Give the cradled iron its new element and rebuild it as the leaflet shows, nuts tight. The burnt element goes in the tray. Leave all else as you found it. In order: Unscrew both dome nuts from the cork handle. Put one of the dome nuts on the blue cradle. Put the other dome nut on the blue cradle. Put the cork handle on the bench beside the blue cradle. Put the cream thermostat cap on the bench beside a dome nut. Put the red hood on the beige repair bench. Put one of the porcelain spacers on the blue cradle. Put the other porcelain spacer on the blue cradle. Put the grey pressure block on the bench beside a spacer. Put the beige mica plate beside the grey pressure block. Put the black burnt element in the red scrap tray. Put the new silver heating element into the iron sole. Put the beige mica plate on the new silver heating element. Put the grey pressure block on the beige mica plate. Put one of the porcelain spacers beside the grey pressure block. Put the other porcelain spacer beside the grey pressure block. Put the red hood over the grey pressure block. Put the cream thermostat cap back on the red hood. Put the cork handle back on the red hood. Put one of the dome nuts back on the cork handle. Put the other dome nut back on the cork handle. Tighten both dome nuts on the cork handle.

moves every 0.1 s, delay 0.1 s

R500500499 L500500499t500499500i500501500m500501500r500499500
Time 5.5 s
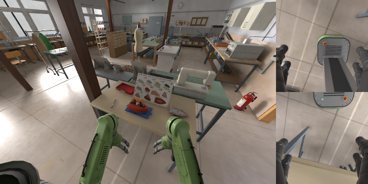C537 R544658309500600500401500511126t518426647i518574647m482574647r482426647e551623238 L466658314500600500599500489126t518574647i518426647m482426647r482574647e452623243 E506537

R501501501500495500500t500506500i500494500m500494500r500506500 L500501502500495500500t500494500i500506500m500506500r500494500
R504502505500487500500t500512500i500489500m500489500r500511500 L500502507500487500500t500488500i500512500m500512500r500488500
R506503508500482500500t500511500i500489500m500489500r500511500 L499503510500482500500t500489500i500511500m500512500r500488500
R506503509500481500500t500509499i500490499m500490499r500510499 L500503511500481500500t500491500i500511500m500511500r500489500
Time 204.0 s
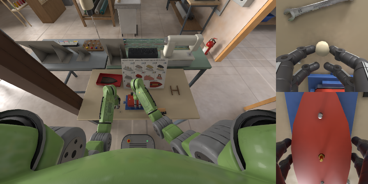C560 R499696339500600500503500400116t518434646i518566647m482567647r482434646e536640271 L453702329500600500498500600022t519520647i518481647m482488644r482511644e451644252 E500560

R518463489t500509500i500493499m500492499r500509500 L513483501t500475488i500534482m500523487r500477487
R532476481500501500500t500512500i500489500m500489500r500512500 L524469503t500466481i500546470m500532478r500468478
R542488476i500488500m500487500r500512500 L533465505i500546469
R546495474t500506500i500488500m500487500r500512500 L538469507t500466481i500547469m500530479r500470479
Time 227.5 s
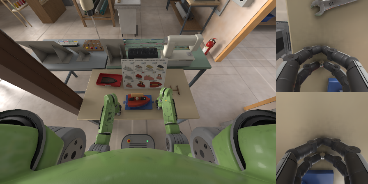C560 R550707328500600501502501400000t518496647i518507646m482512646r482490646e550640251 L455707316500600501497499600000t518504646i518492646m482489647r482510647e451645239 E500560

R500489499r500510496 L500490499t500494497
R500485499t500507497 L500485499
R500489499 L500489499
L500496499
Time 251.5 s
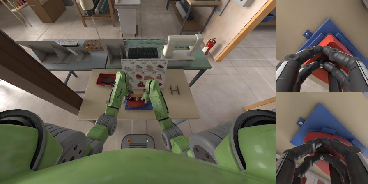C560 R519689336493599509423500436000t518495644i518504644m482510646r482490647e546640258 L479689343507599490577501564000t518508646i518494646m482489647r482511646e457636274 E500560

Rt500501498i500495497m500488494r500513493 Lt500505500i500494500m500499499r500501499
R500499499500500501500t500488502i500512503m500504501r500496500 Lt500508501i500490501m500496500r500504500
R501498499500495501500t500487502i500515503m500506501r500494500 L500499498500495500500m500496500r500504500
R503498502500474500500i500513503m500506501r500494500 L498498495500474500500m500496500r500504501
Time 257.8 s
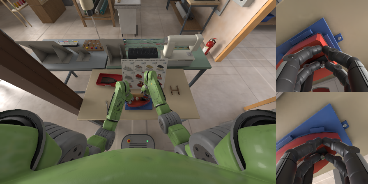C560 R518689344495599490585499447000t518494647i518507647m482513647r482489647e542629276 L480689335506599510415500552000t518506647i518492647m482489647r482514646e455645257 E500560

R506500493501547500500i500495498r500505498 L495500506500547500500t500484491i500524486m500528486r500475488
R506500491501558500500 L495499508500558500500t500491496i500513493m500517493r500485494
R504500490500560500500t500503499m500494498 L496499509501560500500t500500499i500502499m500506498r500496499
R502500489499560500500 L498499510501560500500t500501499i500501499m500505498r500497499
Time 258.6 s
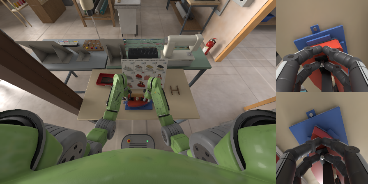C560 R520689338490599505457500410000t518493646i518506646m482512646r482489646e546638261 L478689342511599495543500590000t518507645i518493645m482490647r482513646e456639270 E500560

R496500495499533500500t500502499i500497498 L504500504500533501500t500498500
R498500497499517500500t500499499i500500499m500497499r500503499 L503500501501517500500t500501500i500499500m500504498r500498499
Rt500494500i500506500m500501500r500499500 Lt500505501i500495501m500499499r500501500
R500500499500500500500t500492500i500509500m500504500r500496500 L500499499t500508501i500492501m500496500r500503501
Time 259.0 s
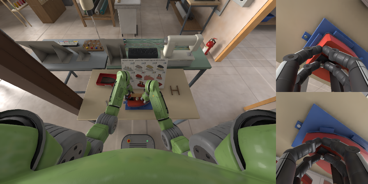C560 R519689336494599509418500443000t518493646i518506646m482512646r482489646e546640258 L480689343507599490582501557000t518507645i518493645m482489647r482512646e458635275 E500560

R501499500500495500500i500508501m500504500r500496500 L500499498500495500500m500495500
R503499502500474500500m500504500r500496500 L498498496500474500500r500503500
R505498505500453500500 L495498493500452500500i500498500m500498500
R505498508500442500500m500501500 L494499490500442500500r500501500
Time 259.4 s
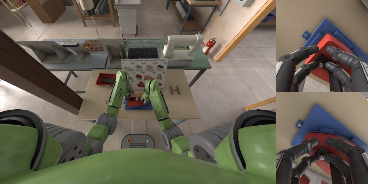C560 R519689336492599508427500431013t518485646i518515646m482515646r482485646e546640259 L479688343508599491573500569013t518515646i518486646m482485647r482515647e457636274 E500560

R503499509500440500500 L496499489500440500500
R501499509501440500500r500501500 L499500489500439500500
R499499509501439500500r500501500 L501500489500439500500
R497499508500440500500 L503500490500440500500
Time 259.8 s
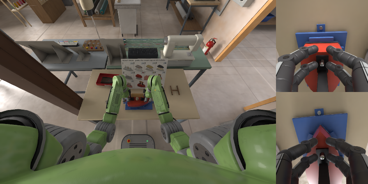C560 R520688340489599499506499400014t518485646i518515647m482516646r482484646e545636266 L478688339512599501493500600014t518515646i518485646m482484647r482516647e455642264 E500560

R495499508500442500500m500499500 L505500491499443500500
R495500505501454501500 L505501493499454500500
R496501502501468501500 L504502496500468500500
R498501500501483500500 L502501497500483500500
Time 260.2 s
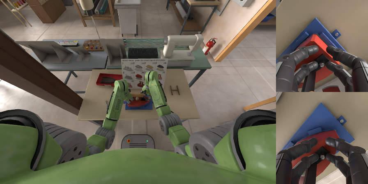C560 R519689343493599491576500435014t518485646i518515647m482516646r482485646e542631274 L479688336508599509424500564014t518515646i518485646m482484647r482516647e455644258 E500560

L501500498
Lr500499500
hold
Rt500502501i500497500m500498501r500502501 Lt500497500i500502500m500502500r500497500
Rt500504500i500495500m500496500r500504500 Lt500495500i500504500m500505500r500495500
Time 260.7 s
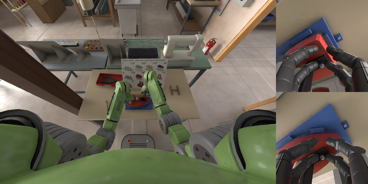C560 R518689344494599491585500447014t518485646i518515647m482515646r482485646e542630275 L480689336506599510415500552014t518515646i518485646m482484646r482516647e455645257 E500560

Rt500505500i500495500m500495500 Li500504500r500495500
Rt500505500i500495500m500494500r500506500 Lt500495500i500504500m500505500r500494500
Rt500505500i500495500m500499500 Lt500495500i500504500m500506500r500499500
Rt500505500i500495500r500506500 Lt500495500i500504500m500506499
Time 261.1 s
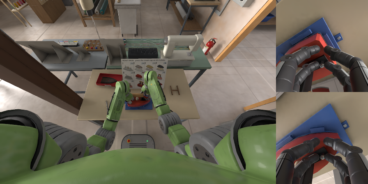C560 R518689344494599491585500447004t518490646i518510647m482513647r482486647e542630275 L480689336506599510415500552005t518510646i518489646m482487647r482513647e455645257 E500560

R501501498500504500500t500501500i500499499m500497499r500503499 L500501500500504500500t500496500i500505500m500501499r500500499
R504501496500525500500t500507496i500488494m500485494r500514494 L497501503500525500500i500505500
R506502493500547500500t500518489i500473483m500469483r500529483 L494501506500547500500t500496498i500506497m500508497r500491497
R506501491500558500500t500521487i500469480m500465479r500534479 L494500507500558500500t500493496i500510494m500513495r500487495
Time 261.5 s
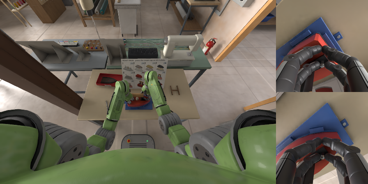C560 R519689343493599492576500435000t518494646i518506646m482512647r482489647e543631274 L480689336508599509424500565000t518506647i518492647m482488647r482513647e455644258 E500560

R504501490500561500500t500514493i500478488m500475487r500525487 L496500508500560501500t500497498i500504497m500508498r500493498
R502500489499561500500t500506496i500489494m500485493r500515493 L498500509500560500500
R500500489499561500500t500499499i500499499m500495498r500505498 L500500510500561500500
R497500489499560499500t500498499i500500499r500505498 L502500509501561500500
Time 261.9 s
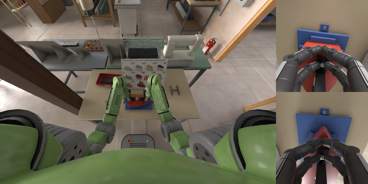C560 R520689340489599500500500400000t518494645i518505645m482510646r482490646e545636265 L478689340512599499500501600000t518505646i518493646m482490647r482512646e455641266 E500560

R496501490500558499500t500499500 L504500508501558500500
R496501493500547500500m500494498 L505500506501546500500
R496501495500533501500t500501500i500499500 L504500504501532500500i500504499
R498500497499517500500t500499500i500502501m500497499r500503499 L502500502501517500500t500501499i500500499m500504498r500497498
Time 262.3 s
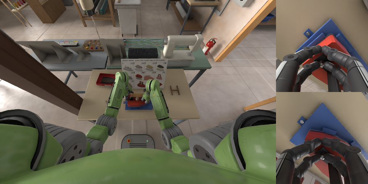C560 R519689337493599508427500432000t518492645i518506645m482511646r482489646e546640259 L479689343508599491573500568000t518505646i518493646m482489647r482512647e457636274 E500560

R499500498499505500500t500495501i500507502m500501500r500499500 Lt500507500i500495500m500499499r500501499
R500500499t500492501i500510501m500504500r500496500 Lt500510501i500492501m500496500r500504500
R501500500500495500500r500496500 L499499499500495500500t500508501i500493501m500495500
R503499502500474500500m500504500r500496500 L497498496500474500500r500504501
